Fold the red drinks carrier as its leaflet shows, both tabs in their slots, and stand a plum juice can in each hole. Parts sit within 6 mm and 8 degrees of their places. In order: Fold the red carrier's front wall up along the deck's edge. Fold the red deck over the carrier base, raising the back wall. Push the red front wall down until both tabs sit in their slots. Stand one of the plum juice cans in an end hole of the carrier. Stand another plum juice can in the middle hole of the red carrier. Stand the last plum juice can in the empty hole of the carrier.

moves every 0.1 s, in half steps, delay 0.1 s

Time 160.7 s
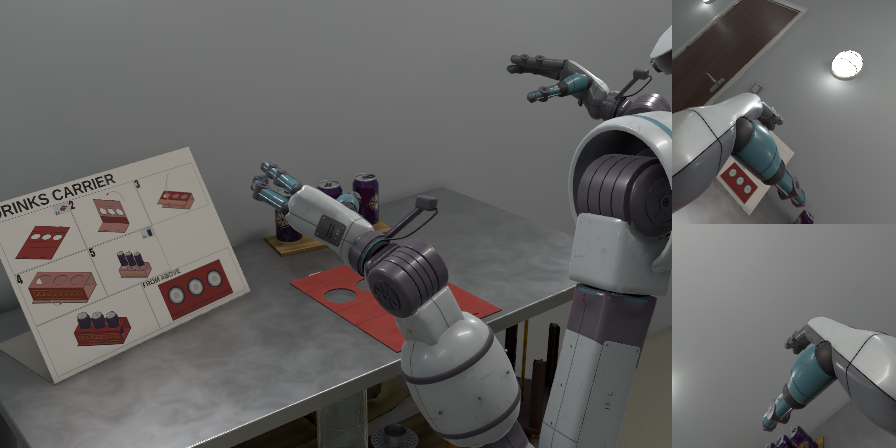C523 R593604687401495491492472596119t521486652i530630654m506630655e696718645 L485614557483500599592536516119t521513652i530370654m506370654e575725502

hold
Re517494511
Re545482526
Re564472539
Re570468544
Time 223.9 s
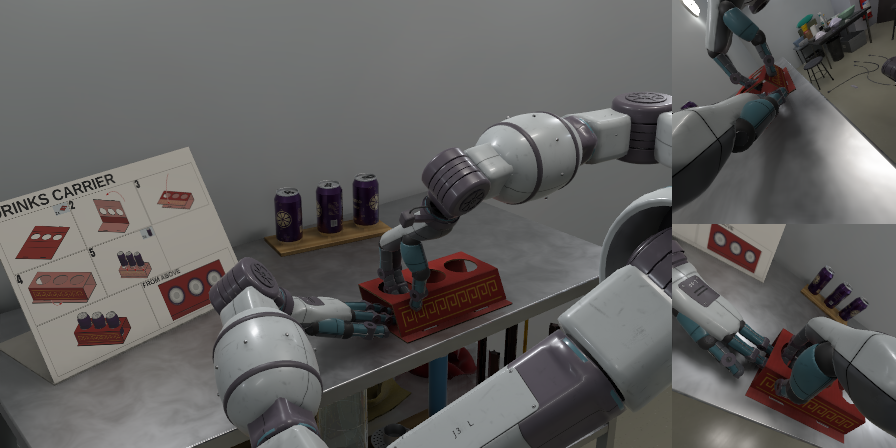C523 R525674580508599488445514582024t521537652i530581654m506582654e634614625 L494699566518597515424524440036t573372592i538322619m506308623e495681444

R493502510467500478500t500496501i500502501m500500501 Li499513512
R493502510467500478500 Li500508508m502535528
R494502508469500478500 Li501507506
R494500508477500485500 Li501507506m503534527
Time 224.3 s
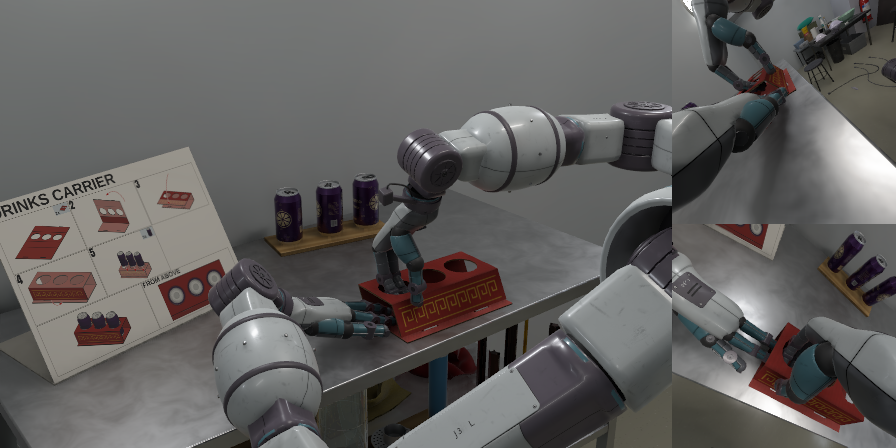C523 R525674580523591466449541576025t521536653i530581654m506582654e632617624 L494699566520597516424525440035t573372592i537324621m505310625e496681445

R496498504 Li501507505
R496498504m499502500
R496496504i500499500 Li501507505m503534527
R496494504 Lm503534528
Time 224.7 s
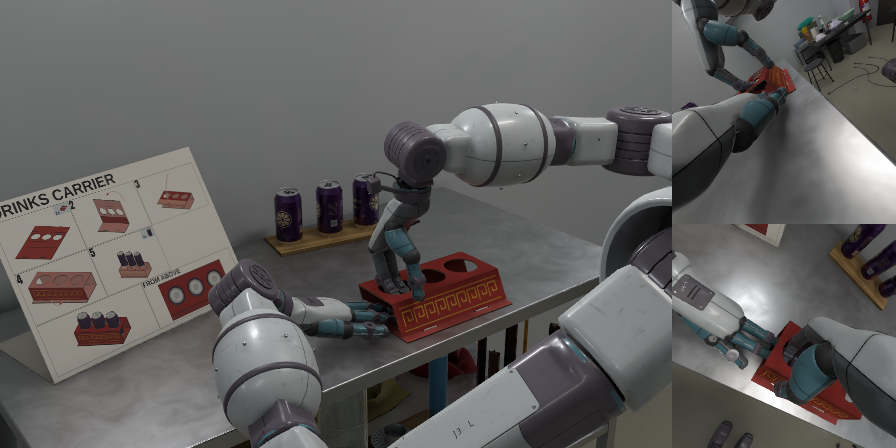C523 R525672580529586457452551571028t521534653i530584655m506582655e631619624 L494699566519597516424525440036t573372592i538323618m506309623e496681444

R496492504 L506550498i501505505
R496490504i500496499 Li501505505
R498494504i500499500
Rt501501500e500490500
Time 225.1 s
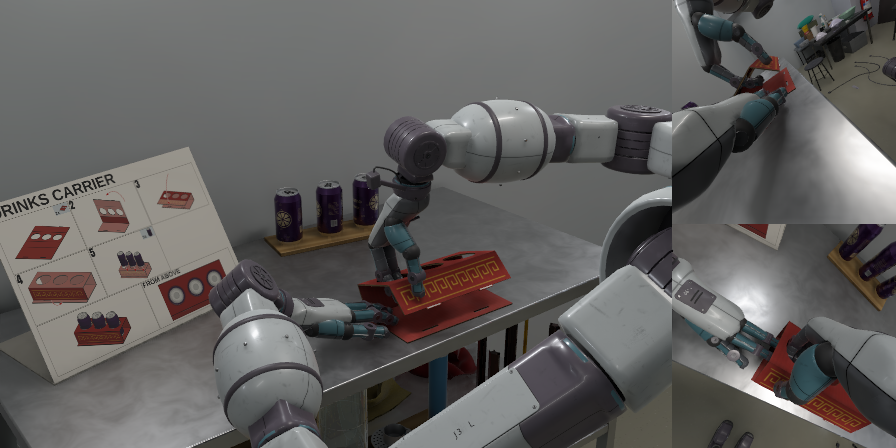C523 R525670579528586457452551571029t521533653i530582655m505583654e631618623 L494700566519597516424525440036t573372592i538322617m506308623e496681444

hold
R496504504m501499500 Li500505506
hold
Li500505507
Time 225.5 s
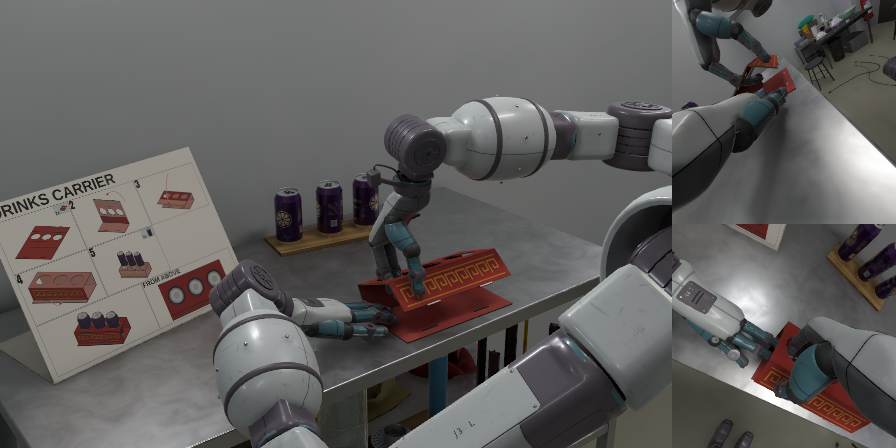C523 R525669579529586457452551571028t521534653i530582655m506582654e631617624 L494700566519597516424525440037t573372592i538322617m507308622e496681444

R496504506 Li500506508
Li500508509
R496504508 Li499510511
hold
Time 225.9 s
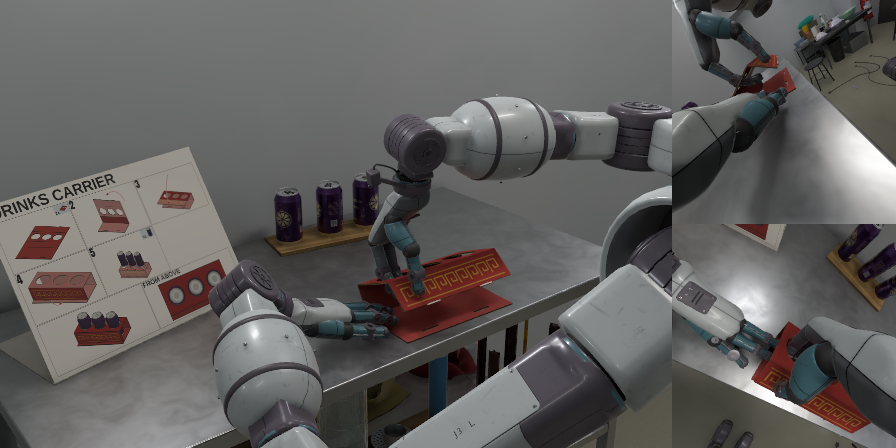C523 R525669580529586457452551571028t521533653i530582655m506582654e631617624 L494700566519597516424525440037t573372592i538322618m506308623e496681444

Rt500502500 Li499510511m502535529
Rt500502500
hold
Li500511511
R498504504506500504500t500503500
R500502500517500511500t500503499 Li500511512
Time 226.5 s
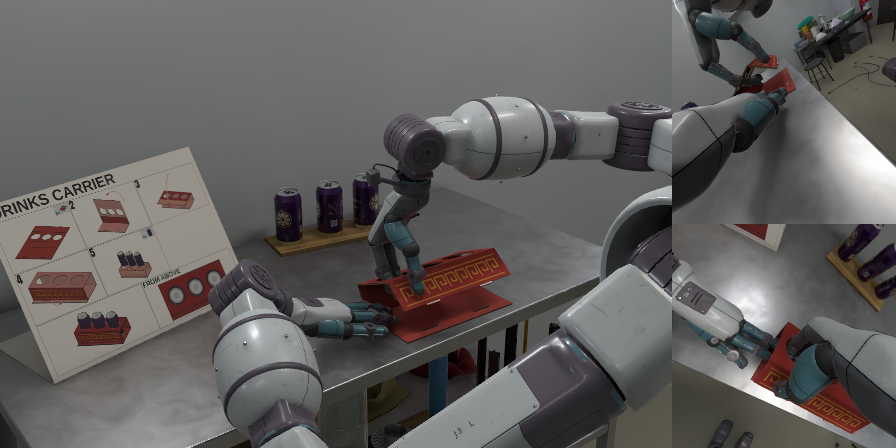C523 R525669580528586457452551571028t522533654i530582655m506582654e631617624 L494699566519597516424525440036t573372592i537322619m506308623e496681444

R502498498525500517500 Lm503535529
R502498496529500520500
R502500494529500520500 Li500511511
R505500490531500520500e510472505 Li500511511m503535529
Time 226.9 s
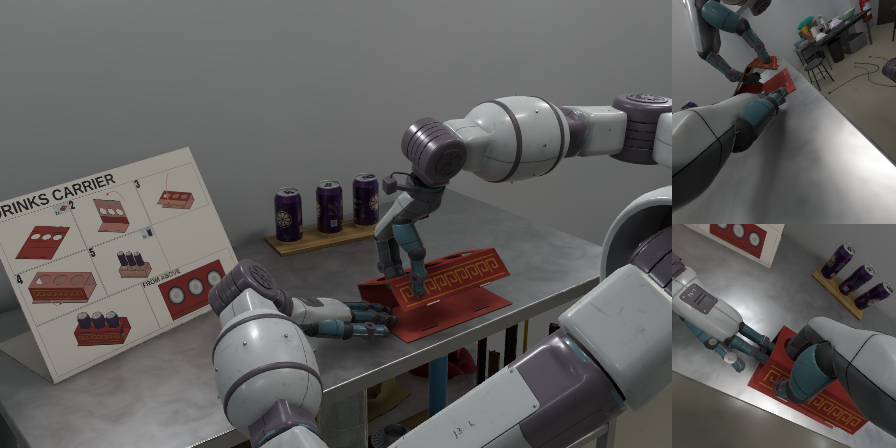C523 R525668579518595473447532579028t522534653i530583655m506582654e633614625 L494699566519597516424525440036t573372592i538322619m506309623e496681444

R507502488531500520500e506470502 Li500510510
R507504486531500520500i500498499 Li500511511
R507508484531498520500 Lm503535528
R507510486531498520500t499501500
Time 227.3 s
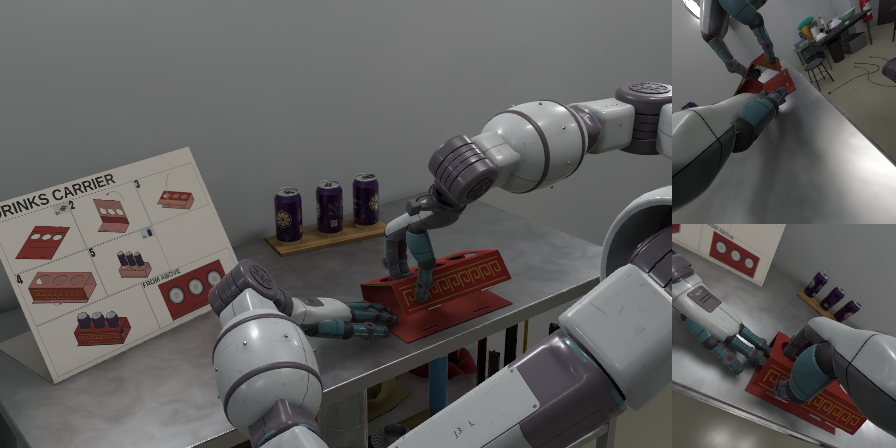C523 R527668577504600494445507583028t522534653i529584655m506582654e634609625 L494699566519597516424525440036t573372592i538323619m506309624e496681444

R507514488531498520500i501496499
R505516490529500520500t498501500e482490491
R503518490531500522500i501495499e480490491 Li499511511
R502518492531500522500e475494487
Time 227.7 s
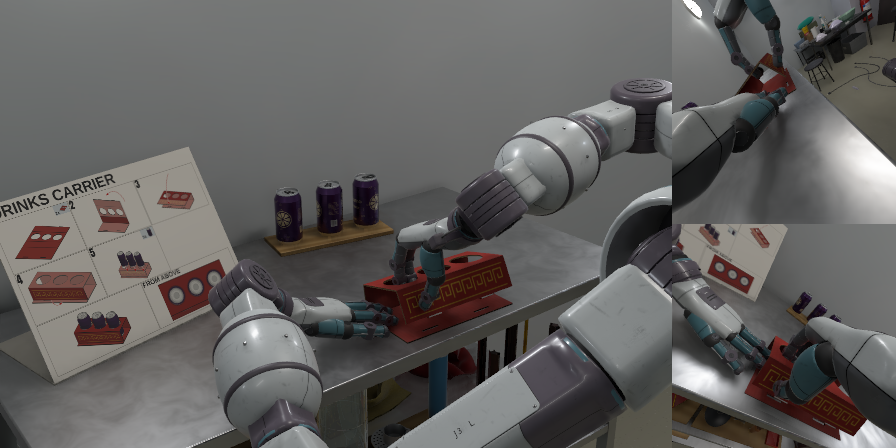C523 R528670576490598515446482582029t522534653i530584655m506582654e632607624 L494699566519597516424525440036t573372592i538323619m506309624e496681444

R502520492531500520500i500495499e469500484
R500526496531500520500t499502500i500495499e465504482
R498524498525498515500i500495499
Ri500495499
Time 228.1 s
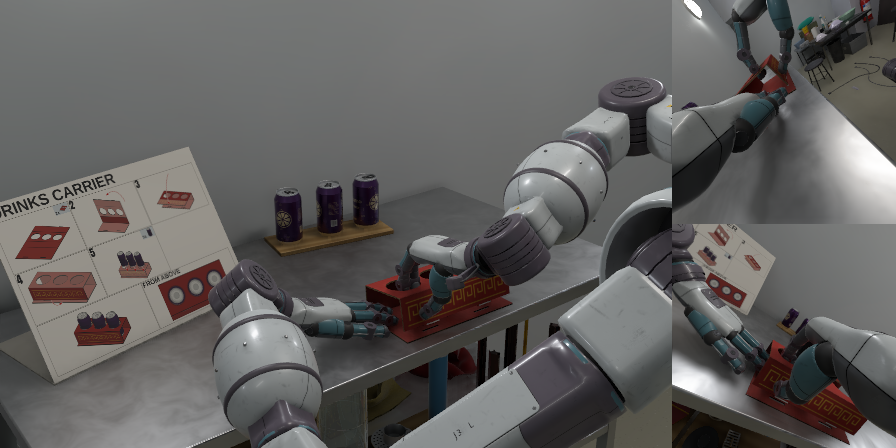C523 R529674575476591535450458576028t521534653i530583655m506582654e627607622 L494699566520597516424525440036t573372592i538323620m506309624e496681444

R496506502506500502500
hold
hold
R496508500506498502500
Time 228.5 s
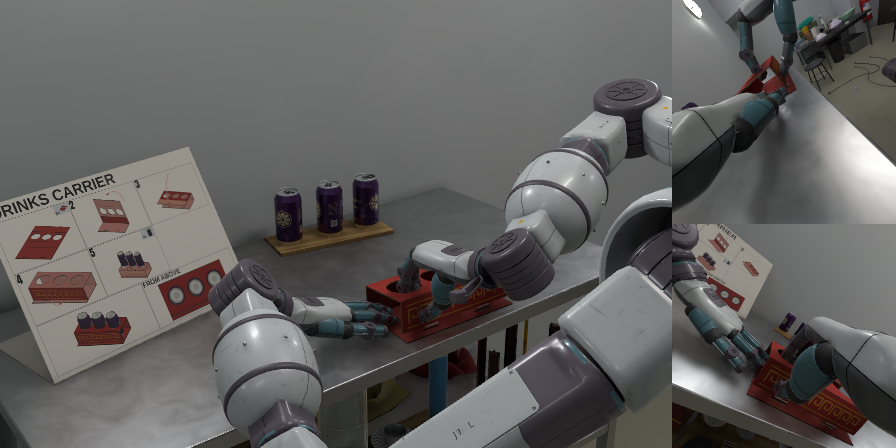C523 R529674575474589538451454574028t521534654i530582655m506582654e625607620 L494699566519597516424525440036t573372592i538323620m506309624e496681444

R498512496512498507500
R500514494516500509500 Li499510510
R498512496514500509500t500503499
Lm502534528
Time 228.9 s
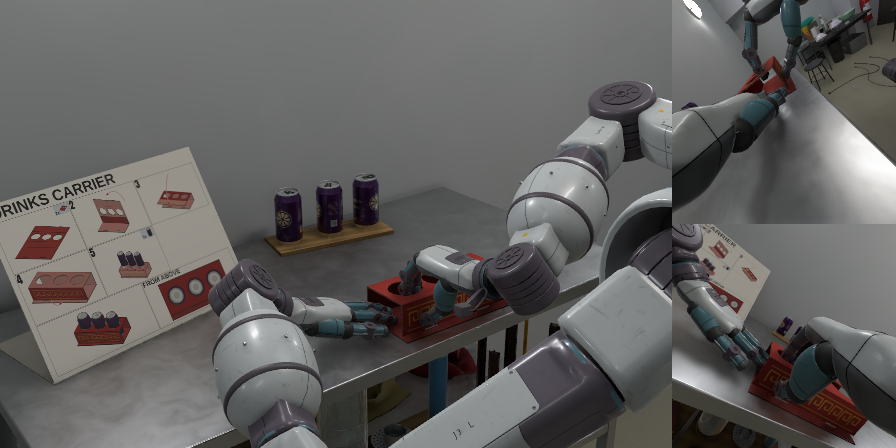C523 R529675574470584545453446570028t521534654i530582655m506582654e623608619 L494699566519597516424525440036t573372592i538323619m506309624e496681444

R496506502
R496504502i500495499
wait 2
Rt500502500
R494506504i501495499 Lm503534528
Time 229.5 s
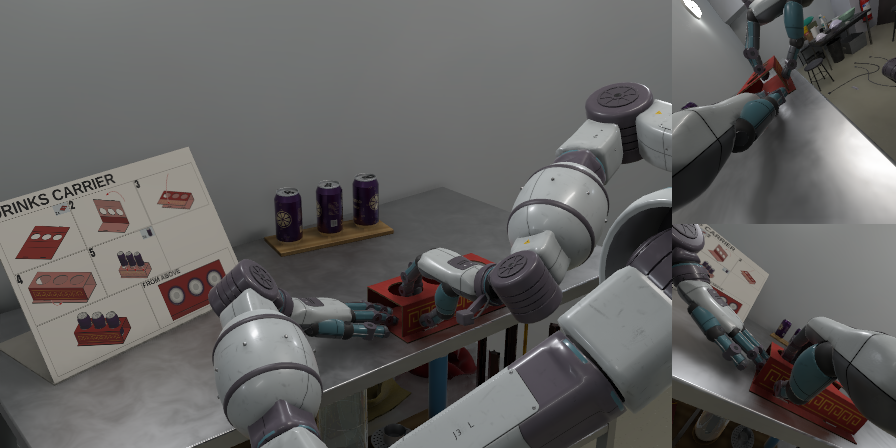C523 R529676574469583546454444569027t521534653i529582655m506582654e622609619 L494699566519597516424525440036t573372592i538323619m506309624e496681444

R494508504
hold
R496508504
R494510504
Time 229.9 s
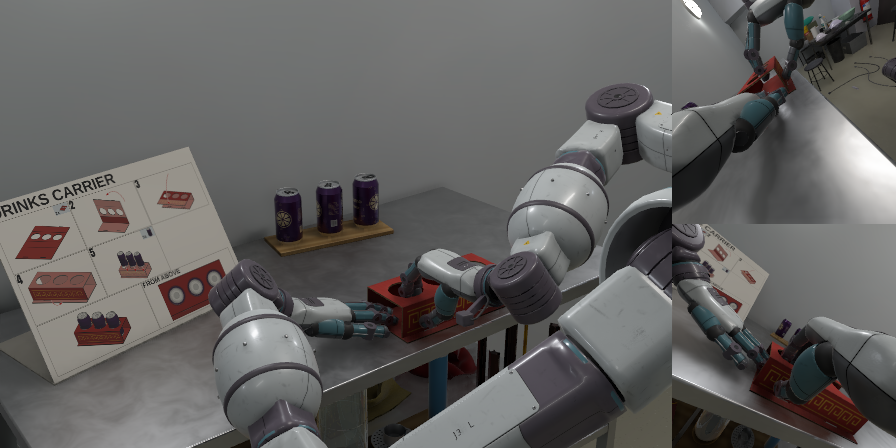C523 R529676574469583546454444569027t521534653i530582655m506582654e622609619 L494699566519597516424525440036t573372592i538323619m506309624e496681444

R494514504e494496496
R494514504e494498496
R494512504t501502500
hold
